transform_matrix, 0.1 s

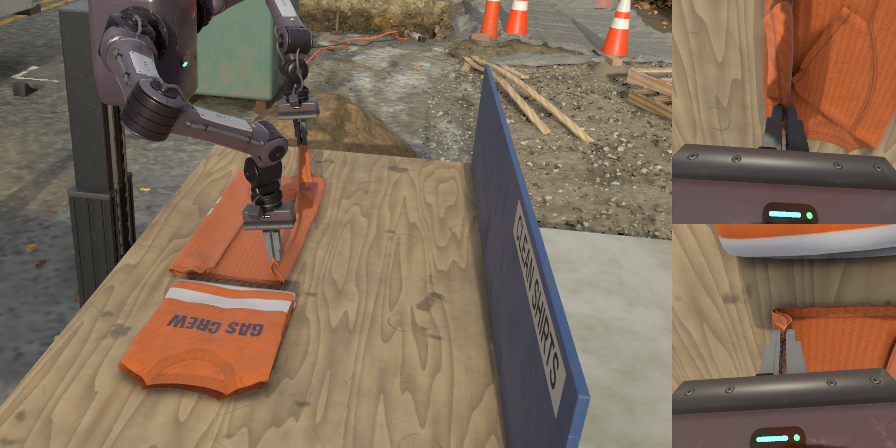R 406 -260 74, 15 0 -99, -99 0 -15, 4. L 385 251 172, 14 0 -99, -99 0 -14, 4. Base. Camera 677 -1734 867, -8 90 -43, 99 12 5
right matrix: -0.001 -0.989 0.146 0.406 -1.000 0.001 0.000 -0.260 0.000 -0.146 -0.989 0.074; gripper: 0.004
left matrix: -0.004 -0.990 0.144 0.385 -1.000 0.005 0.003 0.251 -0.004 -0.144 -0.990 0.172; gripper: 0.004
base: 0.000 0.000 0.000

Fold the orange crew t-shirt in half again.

right matrix: -0.001 -0.982 0.191 0.391 -1.000 0.001 0.000 -0.261 0.000 -0.191 -0.982 0.072; gripper: 0.000
left matrix: -0.004 -0.982 0.190 0.342 -1.000 0.005 0.003 0.251 -0.004 -0.190 -0.982 0.163; gripper: 0.005
